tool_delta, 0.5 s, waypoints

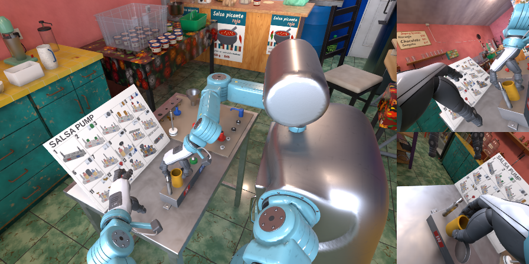R -94 637 541, -1 100 -1, -100 -1 5, 33, tips 15 24 124, 21 71 125, 4 72 125. L -197 555 415, 9 77 64, 40 56 -73, 96, tips 15 12 123, 21 -106 124, 4 -106 125. Base. Camera 730, -2 63 77, 100 3 0

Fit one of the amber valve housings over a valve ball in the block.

R500500500500500500510t500493500i500506500m500506500 B500500500
